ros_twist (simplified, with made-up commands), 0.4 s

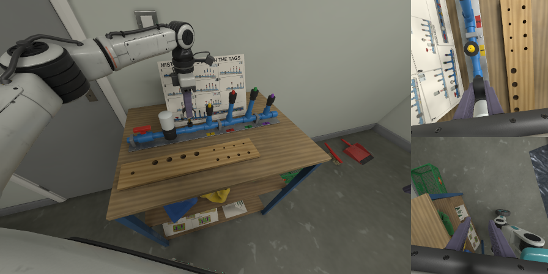R 320 -384 193, 1 0 -100, -100 7 -1, 45. L 593 174 133, -1 0 -100, -90 -44 1, 23. Base. Head 11 46. Camera 149 15 471, 68 14 -72, 19 -98 0

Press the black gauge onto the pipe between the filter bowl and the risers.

right_twist: {linear: {x: 0.000, y: 0.000, z: 0.000}, angular: {x: 0.00, y: 0.00, z: 0.00}}
right_gripper: {position: 0.045}
left_twist: {linear: {x: 0.005, y: -0.001, z: -0.005}, angular: {x: 0.00, y: 0.00, z: 0.00}}
left_gripper: {position: 0.000}
cmd_vel: {linear: {x: 0.000, y: 0.000}, angular: {z: 0.000}}
head: {pan: 0.00, tilt: 0.00}
